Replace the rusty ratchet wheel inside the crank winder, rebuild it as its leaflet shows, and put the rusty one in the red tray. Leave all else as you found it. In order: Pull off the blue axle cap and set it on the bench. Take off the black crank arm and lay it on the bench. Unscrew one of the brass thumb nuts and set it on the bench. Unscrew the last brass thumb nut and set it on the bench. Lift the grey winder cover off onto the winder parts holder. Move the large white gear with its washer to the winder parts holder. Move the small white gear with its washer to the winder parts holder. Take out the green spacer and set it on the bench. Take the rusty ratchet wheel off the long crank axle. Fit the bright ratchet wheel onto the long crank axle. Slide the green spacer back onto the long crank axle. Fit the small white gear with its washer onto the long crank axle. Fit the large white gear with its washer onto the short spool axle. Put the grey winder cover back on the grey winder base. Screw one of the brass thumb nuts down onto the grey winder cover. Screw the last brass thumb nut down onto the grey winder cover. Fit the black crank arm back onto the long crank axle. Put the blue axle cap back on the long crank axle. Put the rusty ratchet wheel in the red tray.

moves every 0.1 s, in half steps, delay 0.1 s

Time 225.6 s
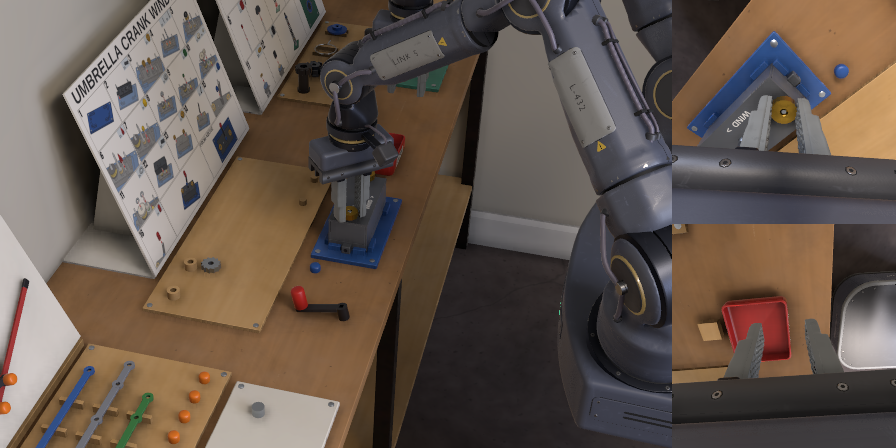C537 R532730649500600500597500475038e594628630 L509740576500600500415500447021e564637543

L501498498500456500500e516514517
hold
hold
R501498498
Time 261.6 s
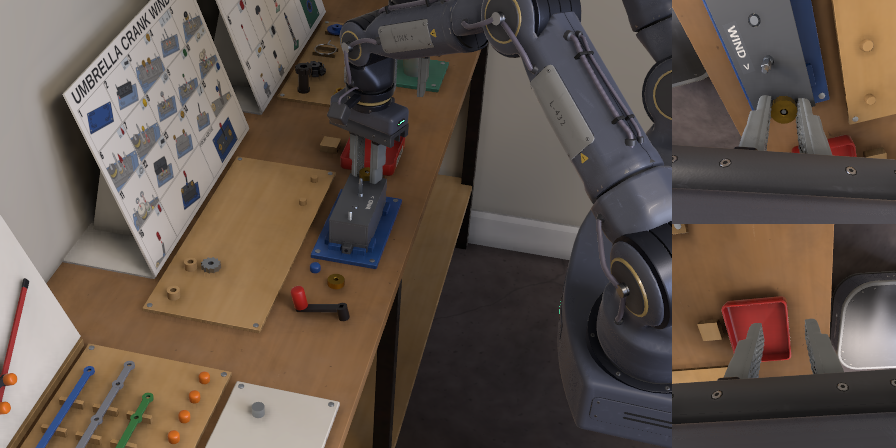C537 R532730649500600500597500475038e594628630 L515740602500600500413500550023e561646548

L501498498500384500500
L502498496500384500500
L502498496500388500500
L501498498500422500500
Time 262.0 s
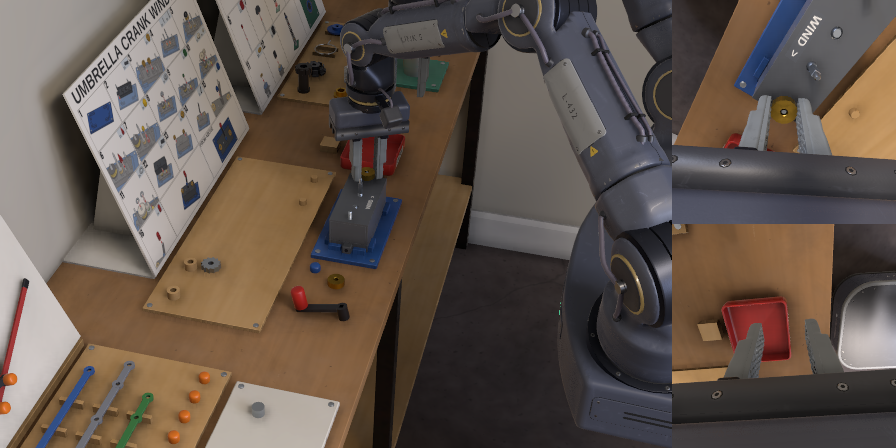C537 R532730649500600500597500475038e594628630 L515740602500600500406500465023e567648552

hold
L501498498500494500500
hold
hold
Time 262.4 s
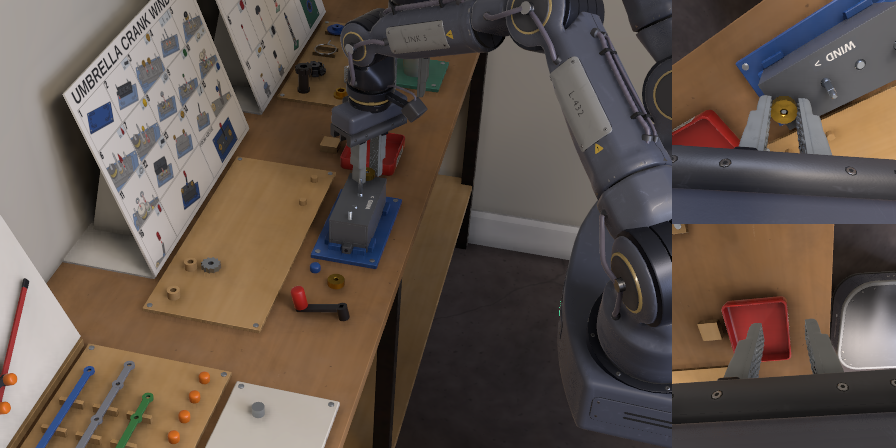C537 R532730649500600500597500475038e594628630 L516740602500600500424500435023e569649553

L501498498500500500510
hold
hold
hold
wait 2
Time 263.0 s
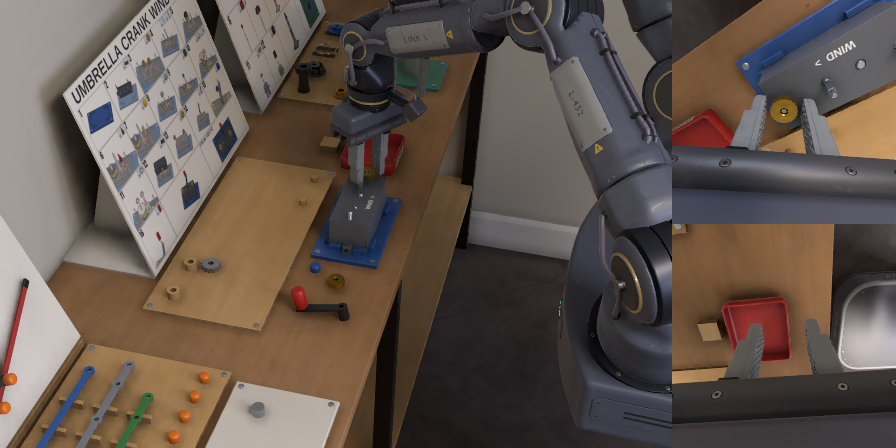C537 R532730649500600500597500475038e594628630 L515740602500600500424500435033e568649553

L502498496500504500500
L502498496500540500500
L501498498500586500500
L501498498500612500500
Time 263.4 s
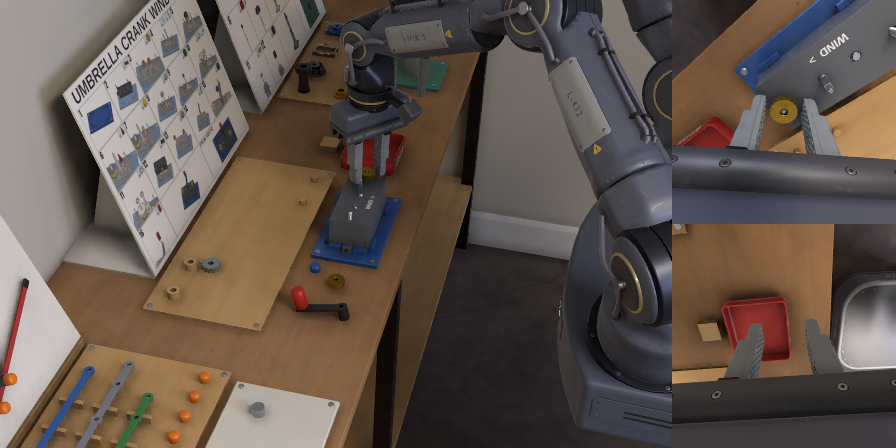C537 R532730649500600500597500475038e594628630 L516740602500600500412500452033e568648553

L501498498500618500500
L501498498500618500500
L501498498500620500500
L502498496501618498500
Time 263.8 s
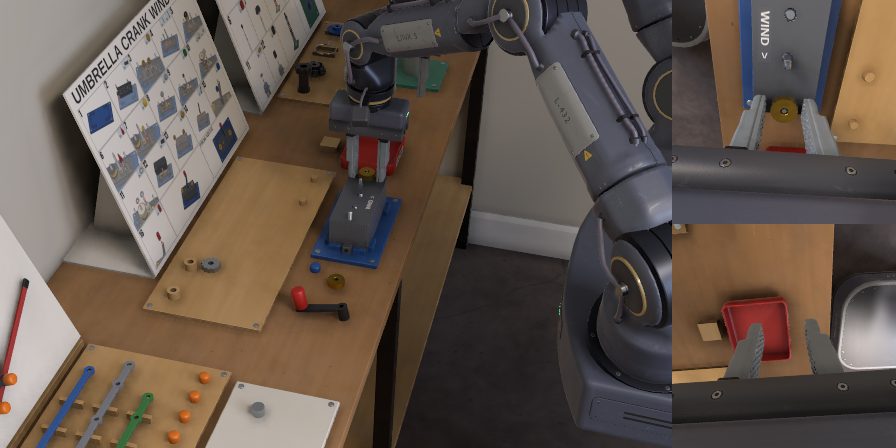C537 R532730649500600500597500475038e594628630 L515740602500600499407500537033e563647549

L502498496501616498500
L501498498502616501500
L501498498502618501500
L501498498500618500500
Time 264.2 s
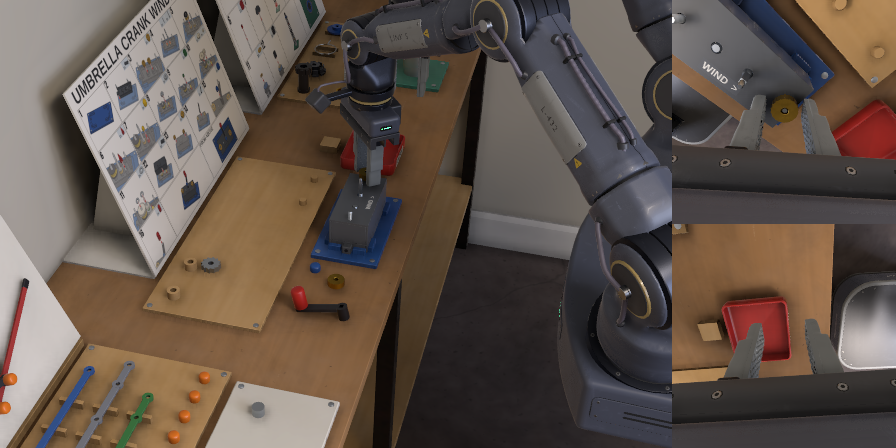C537 R532730649500600500597500475038e594628630 L515740602500600500470500595033e557645545

L501498498500618500500
L501498498500616500500
L502500496500614500500
L502500496500618500500
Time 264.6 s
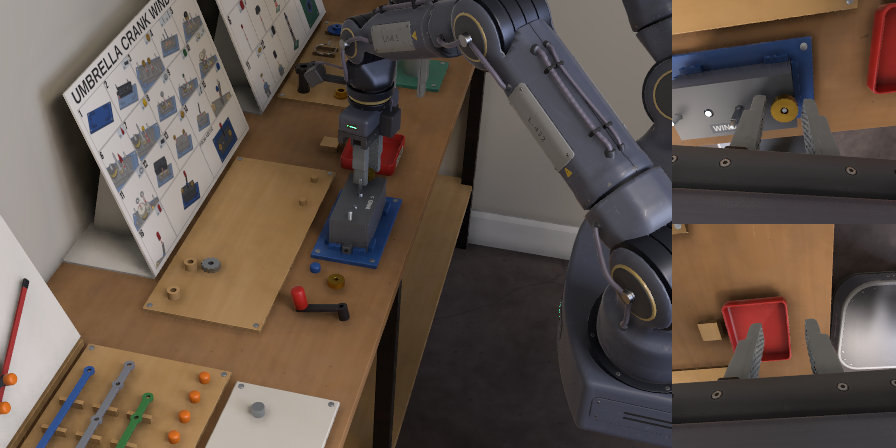C537 R532730649500600500597500475038e594628630 L515740602500600500555500584033e551646541

L502498496500618500500
L501498498500618500500
L503498499500618500500
L501498498500616500500
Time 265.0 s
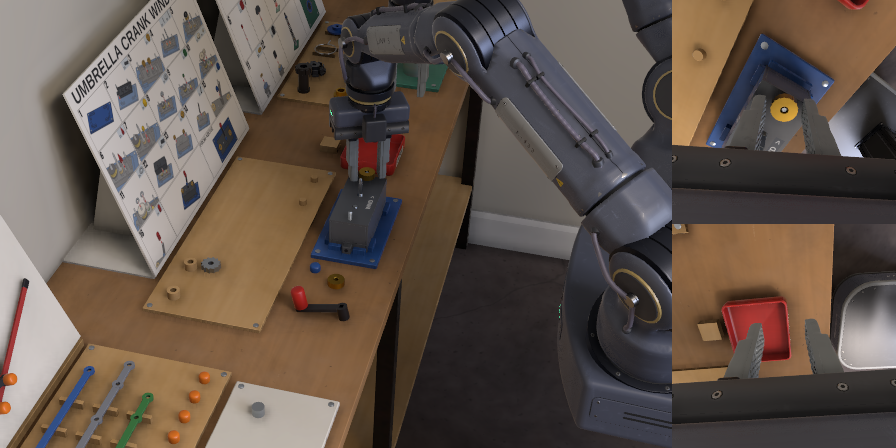C537 R532730649500600500597500475038e594628630 L515740602500600500599500510033e545647537

L502498496500616500500
L501500498500618500500
L501500498500616500500
L501498498500616500500
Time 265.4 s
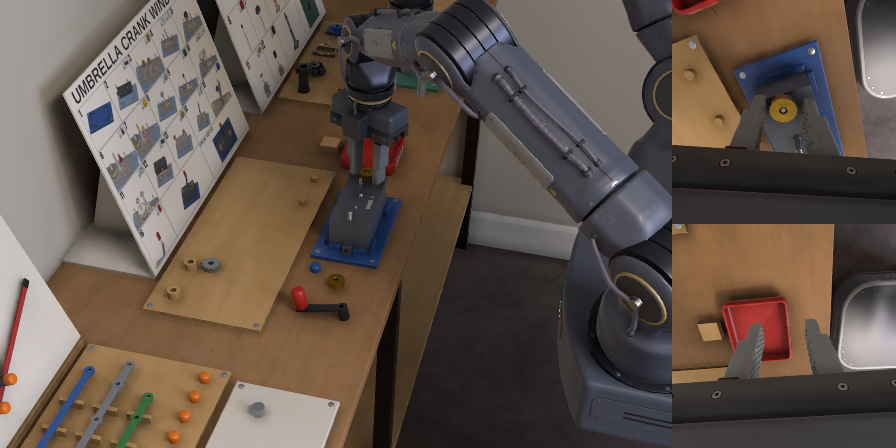C537 R532730649500600500597500475038e594628630 L515740602500600499571499430033e541650534

L502498496502618501500
L502498496502618501500
L501498498500618500500
L501498498500616500500
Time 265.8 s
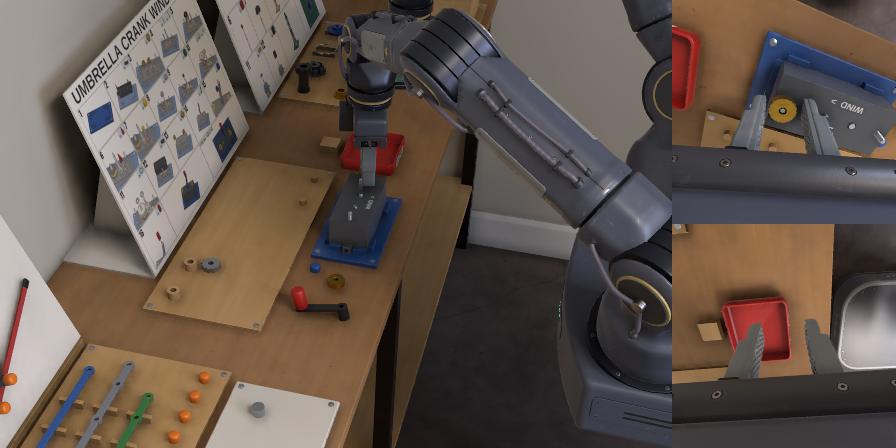C537 R532730649500600500597500475038e594628630 L515740601500600500490500400033e536652531

L501498498500616500500
L501500498500618500500
L501500498500614500500
L501498498500576500500
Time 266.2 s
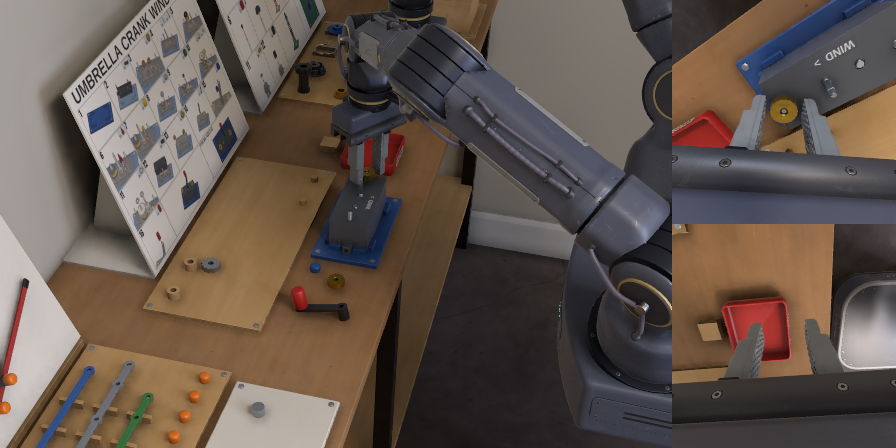C537 R532730649500600500597500475038e594628630 L515740602500600500417500444033e533656529

L504498497500532500500
hold
L501498498
L501498498500498500483
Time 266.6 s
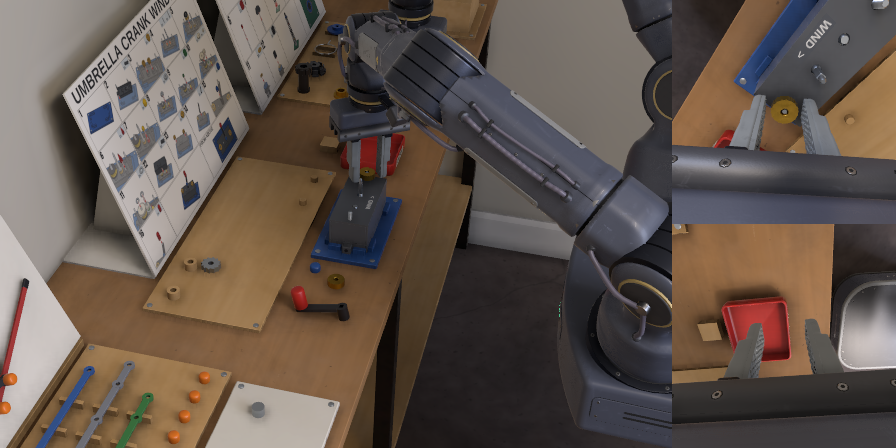C537 R532730649500600500597500475038e594628630 L516740602500600500406500466033e532657529

L501498498
hold
hold
hold
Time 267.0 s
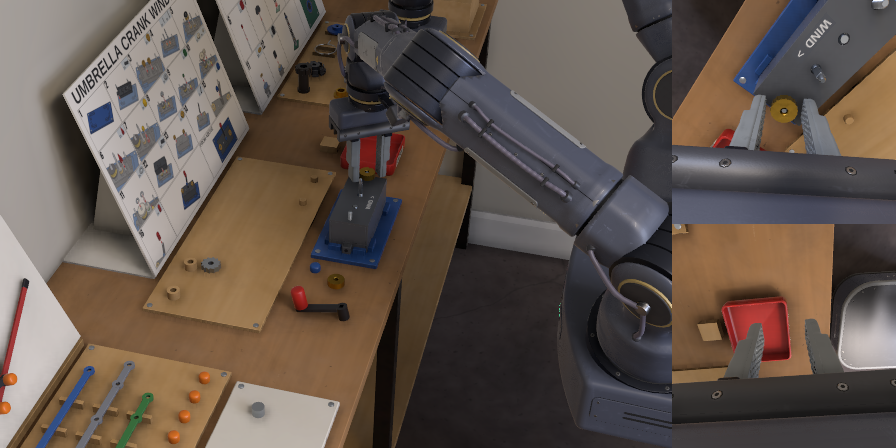C537 R532730649500600500597500475038e594628630 L515740602500600499406500465028e532657529

hold
L501498498502498501500
L501498498502460501493
L501498498500414500504
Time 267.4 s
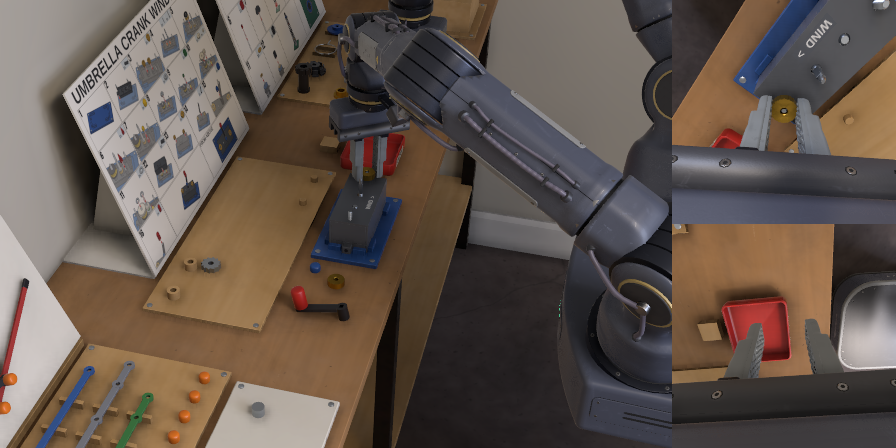C537 R532730649500600500597500475038e594628630 L515740602500600500408500461021e532657529

L501498498500390500500
L501498498500386500500
L502498496500384500500
L502498496502382501500
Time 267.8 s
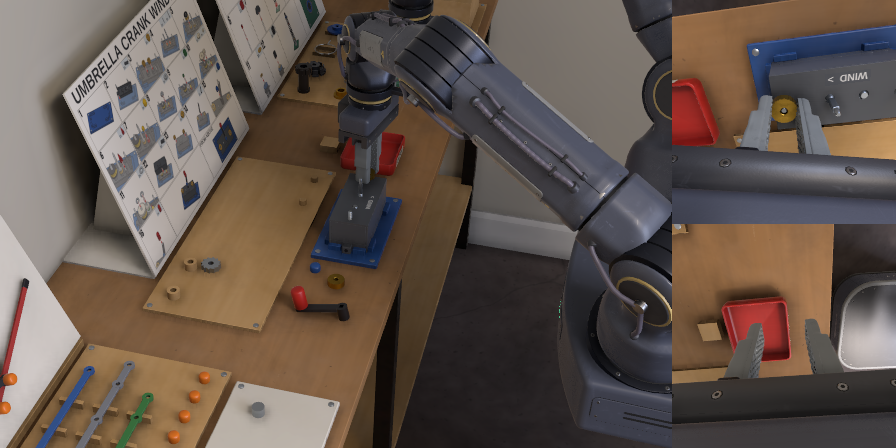C537 R532730649500600500597500475038e594628630 L516740602500600500466500406021e535654531

L501498498500384500500
L499498497500382500500
L499498497500382500500
L500498496500382500500
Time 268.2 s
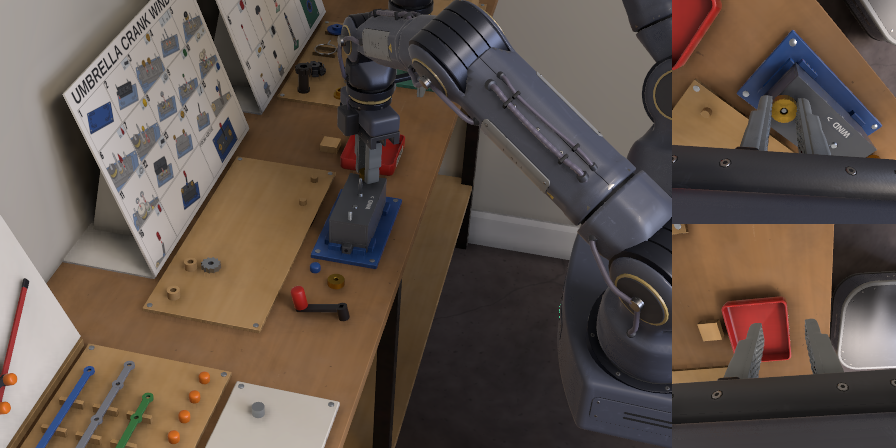C537 R532730649500600500597500475038e594628630 L516740602500600500551500414021e539651533

L502498496500382500500
L502498496500382500500
L500498496499384502500
L500498496500382500500
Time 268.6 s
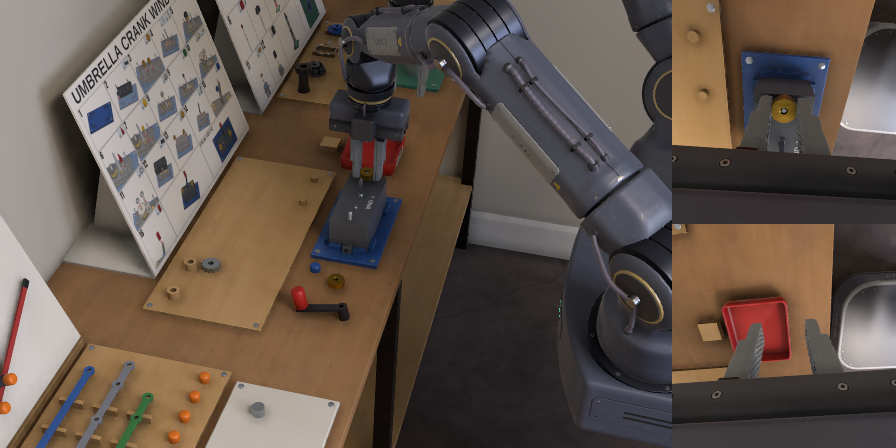C537 R532730649500600500597500475038e594628630 L516740602500600500599500484021e543648536

L500498496500380500500
L500498496498382499500
L502500496498382499500
L502500496500382500500
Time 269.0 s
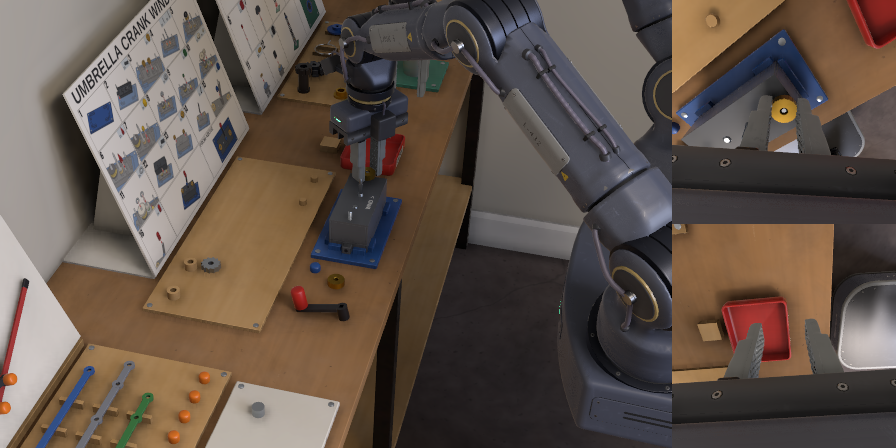C537 R532730649500600500597500475038e594628630 L515740602500600500575500566021e549646539

L502498496499380502500
L502498496500382500500
L501498498500384500500
L501498498500384500500
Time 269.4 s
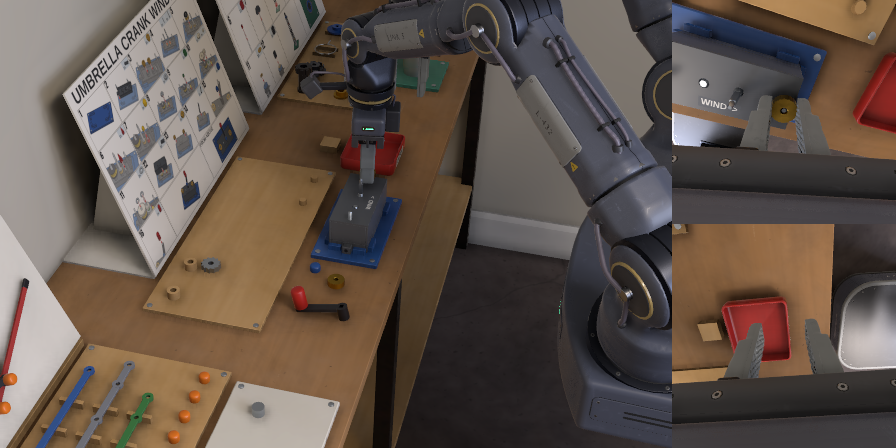C537 R532730649500600500597500475038e594628630 L515740602500600500495500600021e554645543

L501498498500382500500
L501498498500384500500
L502498496500382500500
L502498496500382500500
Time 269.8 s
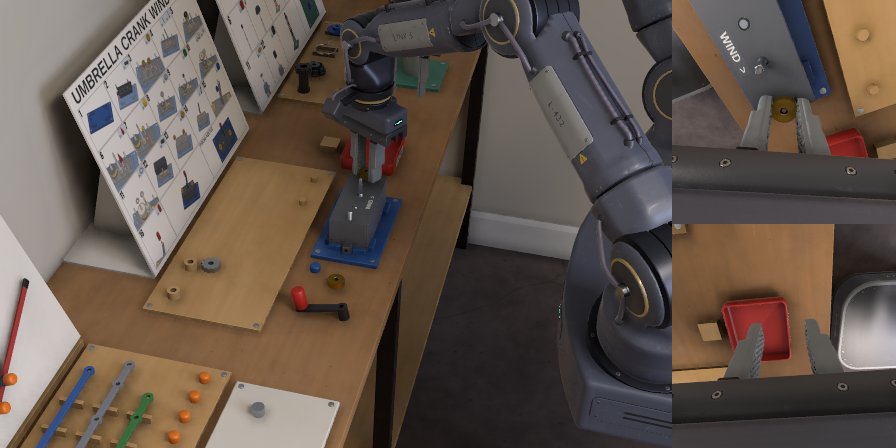C537 R532730649500600500597500475038e594628630 L515740602500600500420500560021e560646547

L502498496500382500500
L501498498500382500500
L501498498500382500500
L501498498500388500500
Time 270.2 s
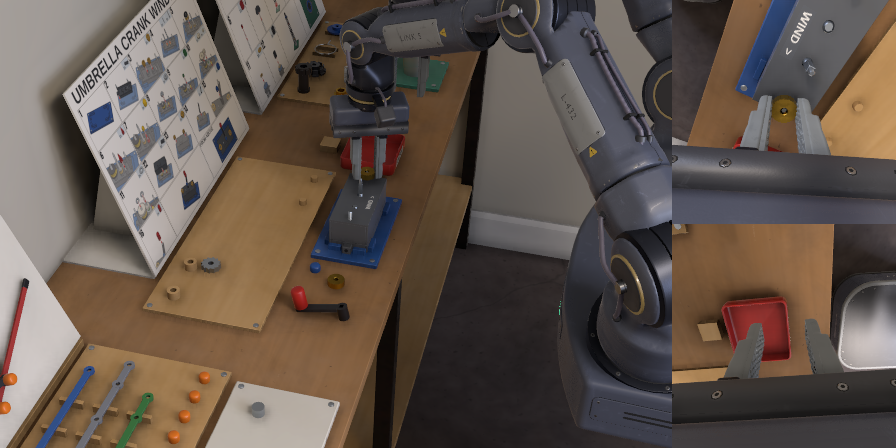C537 R532730649500600500597500475038e594628630 L515740602500600500403500475021e565647551

L501498498500424500500
L501500498500470500500
hold
hold
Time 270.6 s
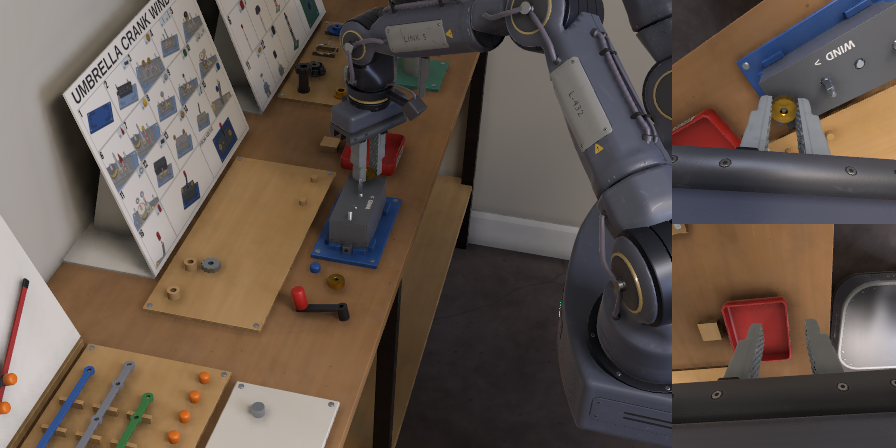C537 R532730649500600500597500475038e594628630 L515740602500600500424500435021e568649553

L501498498500500500511
hold
hold
hold
hold
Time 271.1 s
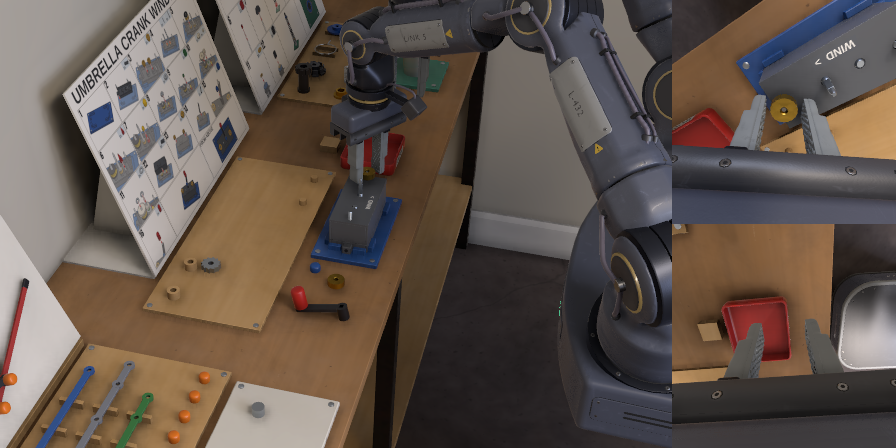C537 R532730649500600500597500475038e594628630 L515740602500600500424500435032e568649554

hold
L502500496500518500500
L502500496500564500500
L501498498502602501500
L501498498502616501500
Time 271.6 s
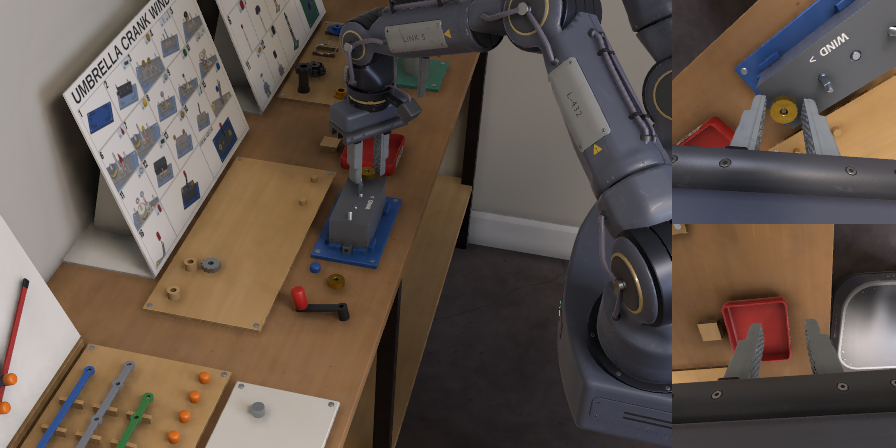C537 R532730649500600500597500475038e594628630 L515740602500600500412500452032e567648553

L502498496500616500500
L501498498500616500500
L501498498500618500500
L501496498500616500500
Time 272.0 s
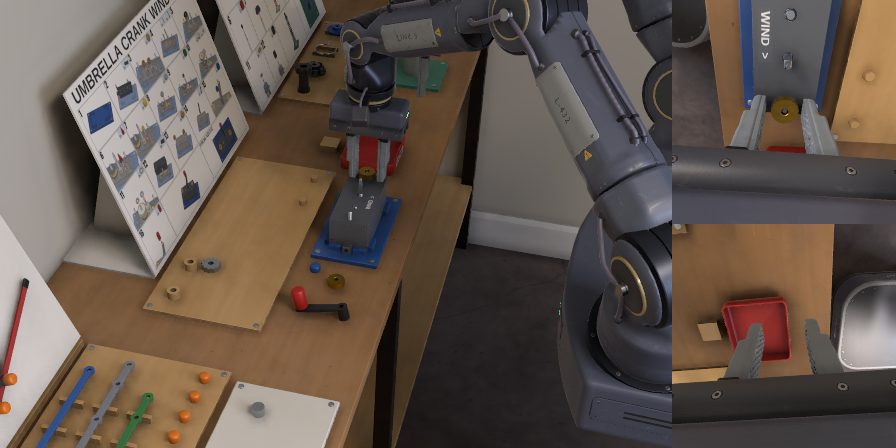C537 R532730649500600500597500475038e594628630 L515740602500600500407500538032e562646549

L501498498500616500500
L502498496500616500500
L502498496500616500500
L501498498501618498500
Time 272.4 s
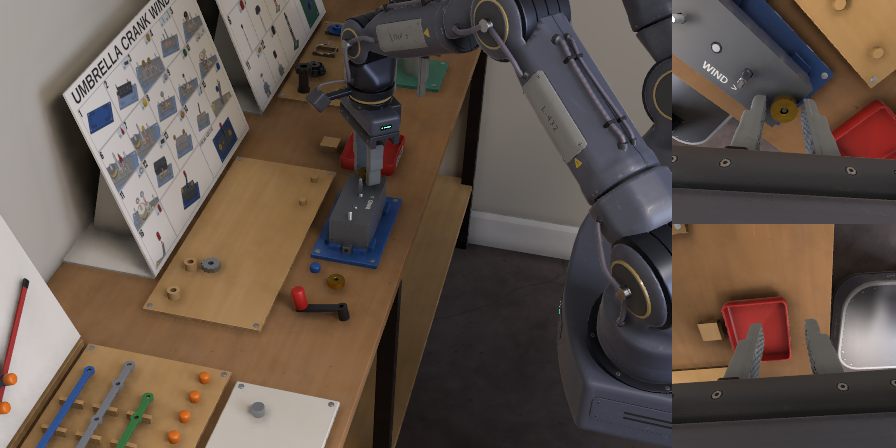C537 R532730649500600500597500475038e594628630 L515740602500600500469500595032e556645545

L501498498501616498500
L501498498500616500500
L502500496500616500500
L502500496500616500500
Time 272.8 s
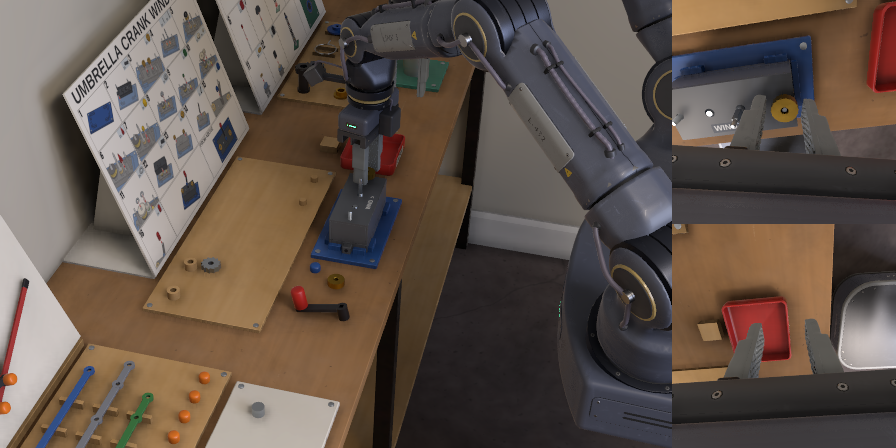C537 R532730649500600500597500475038e594628630 L515740602500600500555500583032e550646541

L501498498500618500500
L503498499500618500500
L501498498500614500500
L502498496500616500500
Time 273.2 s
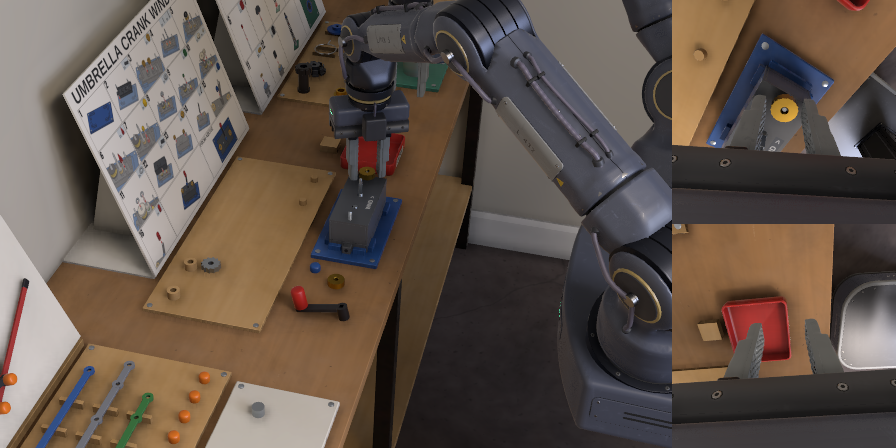C537 R532730649500600500597500475038e594628630 L515740602500600500599500511032e545648537

L501498498502618501500
L501500498500618500500
L501500498500616500500
L502498496500618500500
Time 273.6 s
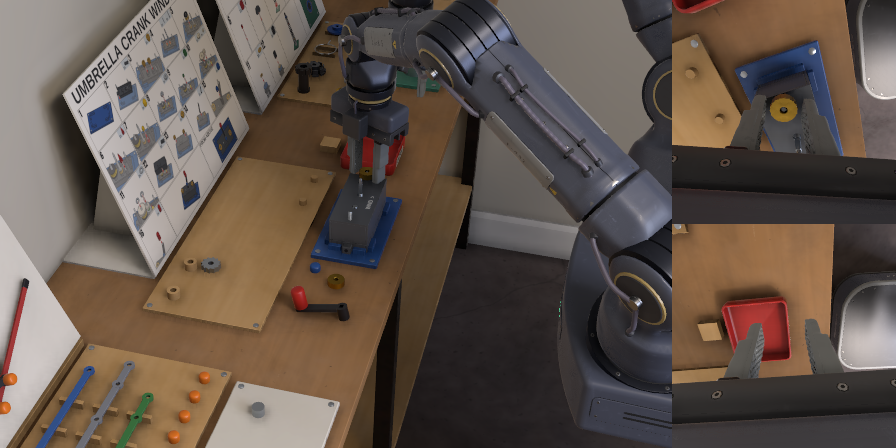C537 R532730649500600500597500475038e594628630 L515740602500600500572500430032e540650534

L502498496500618500500
L501498498500618500500
L501498498500618500500
L501498498500616500500
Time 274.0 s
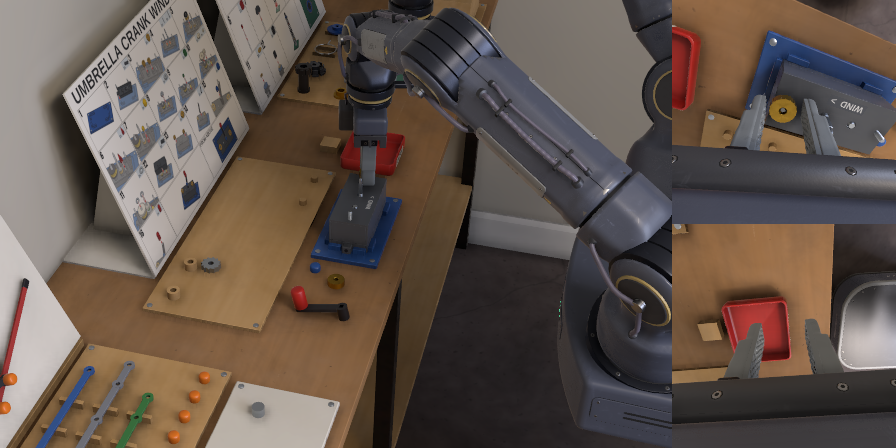C537 R532730649500600500597500475038e594628630 L515740602500600499490499400032e536653531

L502500496501616498500
L501500498501616498500
L501498498502600501500
L503498499502554501500
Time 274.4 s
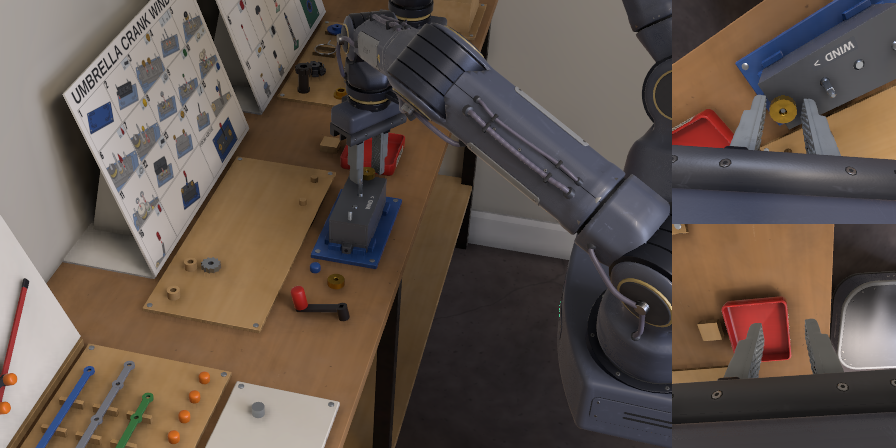C537 R532730649500600500597500475038e594628630 L515740602500600500418500443032e532657529

L503498499500514500500
hold
hold
L502498496500500500484
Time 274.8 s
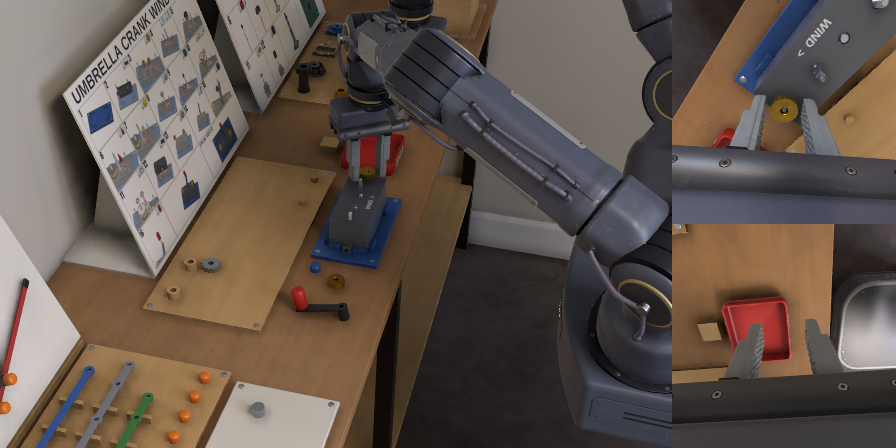C537 R532730649500600500597500475038e594628630 L515740602500600500406500465032e532657529

hold
hold
hold
hold
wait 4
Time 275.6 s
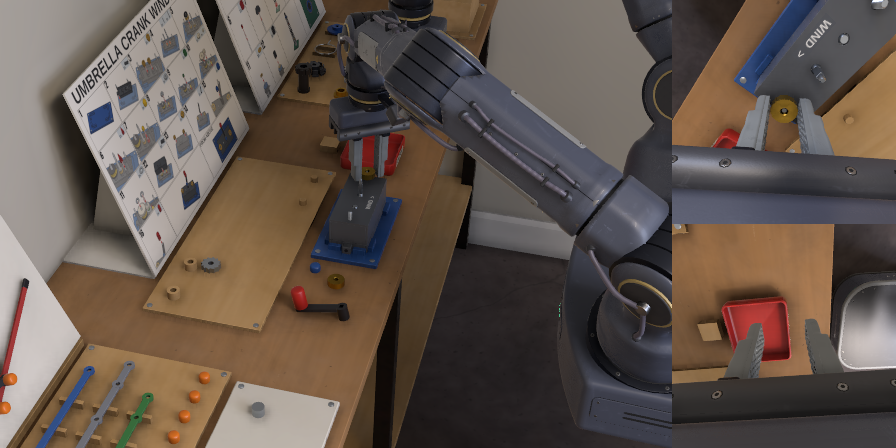C537 R532730649500600500597500475038e594628630 L516740602500600500406500465023e532657529

hold
L501498498500482500500
L501498498500436500490
L501498498502398501500
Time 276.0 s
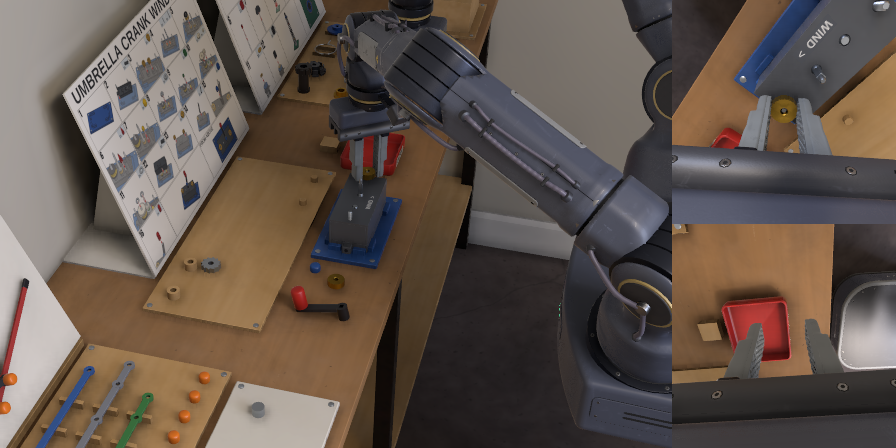C537 R532730649500600500597500475038e594628630 L516740602500600500408500460023e532657529

L501498498500384500500
L501498498500382500500
L500500496500384500500
L500500496500382500500
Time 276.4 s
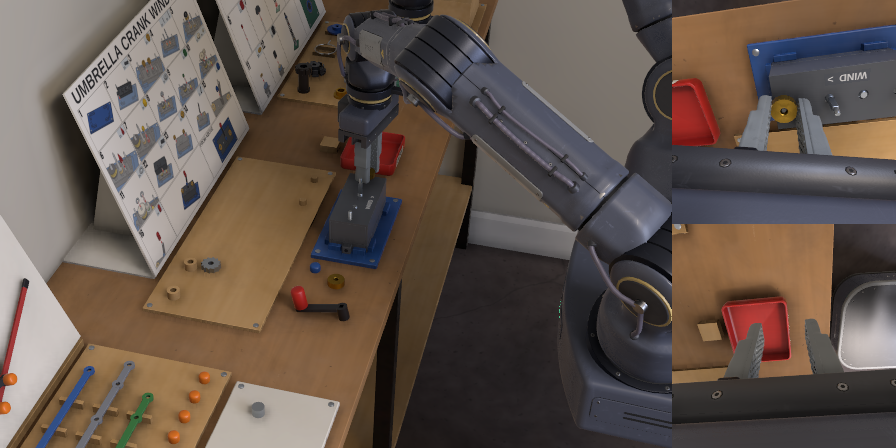C537 R532730649500600500597500475038e594628630 L516740602500600500466500406023e535654531

L500500496500382500500
L500498496499382502500
L500498496499384502500
L500500496500384500500
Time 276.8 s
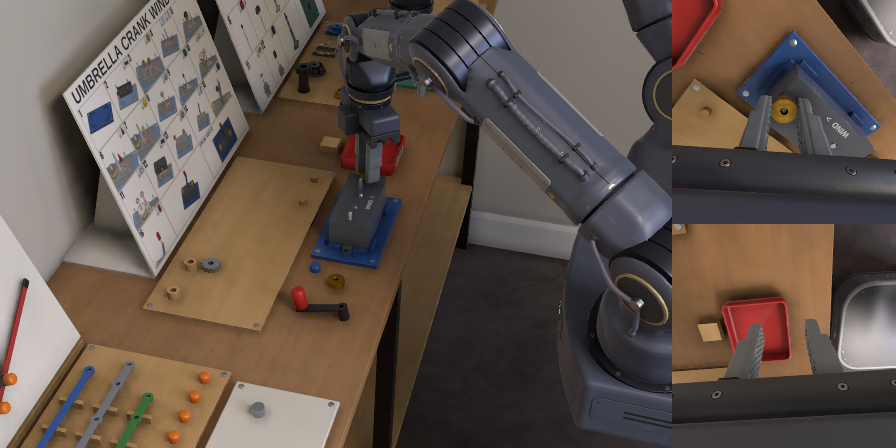C537 R532730649500600500597500475038e594628630 L516740602500600500552500414023e539650533

L500500496500384500500
L500500496498382499500
L500500496498382499500
L500500496499384502500
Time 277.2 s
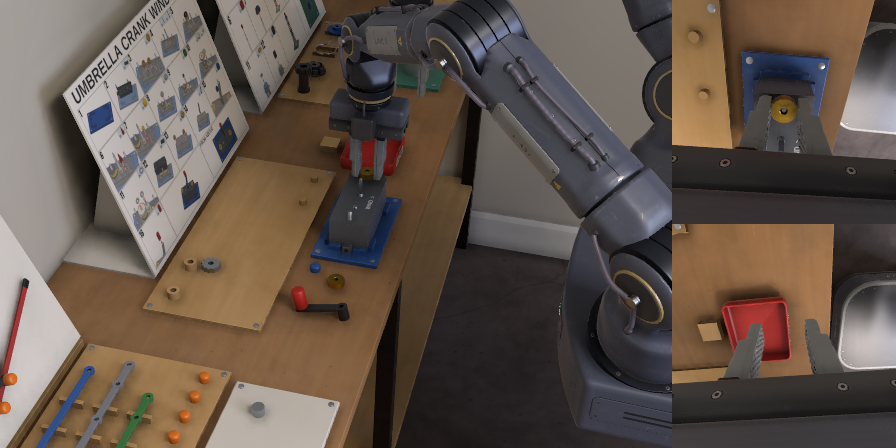C537 R532730649500600500597500475038e594628630 L515740602500600500599500485023e544648536

L503500495499382502500
L503500495498382499500
L502500496498384499500
L502500496500382500500
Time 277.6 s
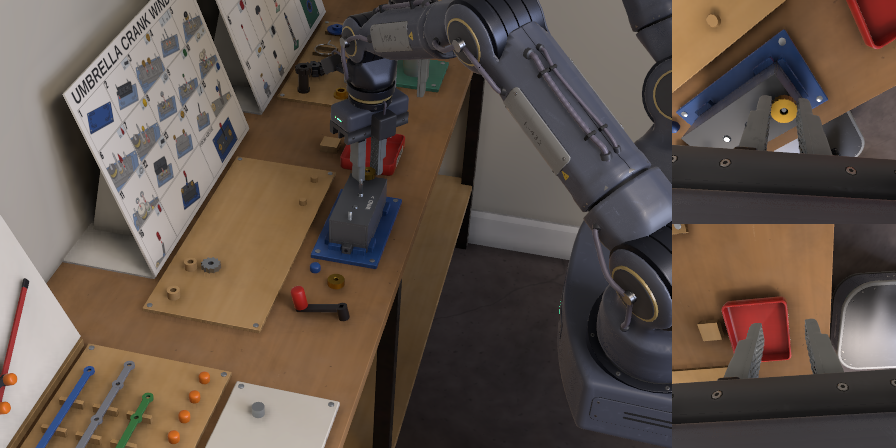C537 R532730649500600500597500475038e594628630 L515740602500600500574500567023e550646540

L502500496500380500500
L502500496500382500500
L502500496500382500500
L502500496500384500500
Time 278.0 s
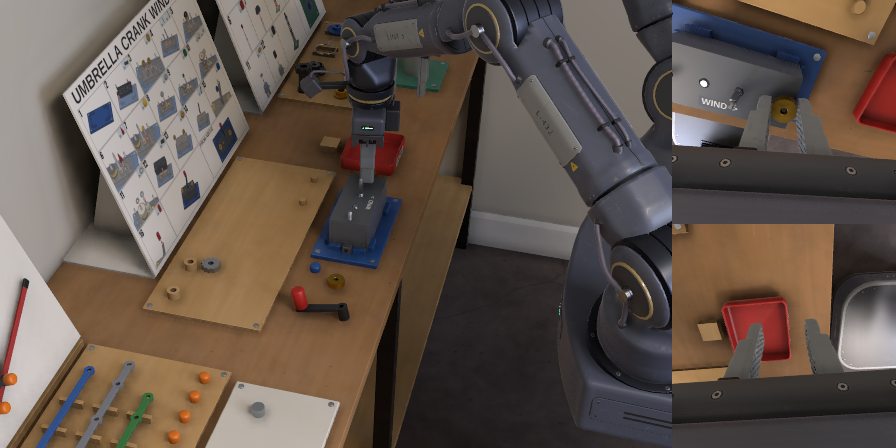C537 R532730649500600500597500475038e594628630 L515740602500600500495500600023e555645544

L501500498500382500500
L501500498500382500500
L501500498500386500500
L501500498500382500500
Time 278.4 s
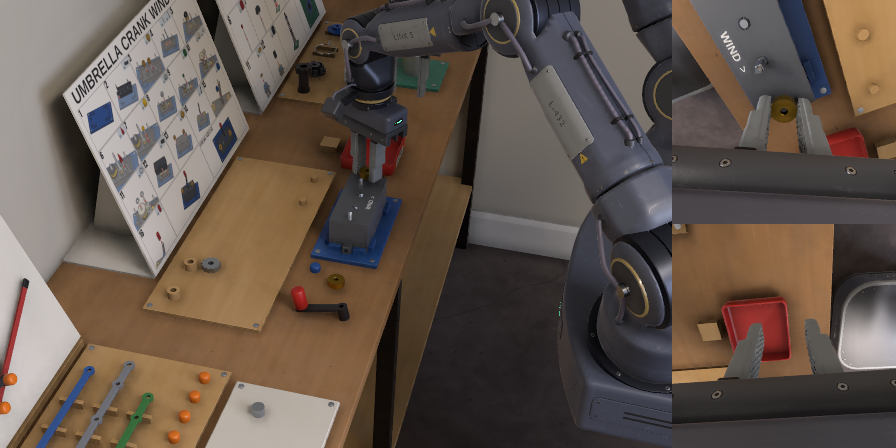C537 R532730649500600500597500475038e594628630 L515740602500600500420500560023e561646548

L501500498500382500500
L501500498499384502500
L501498498499384502500
L501498498500400500500
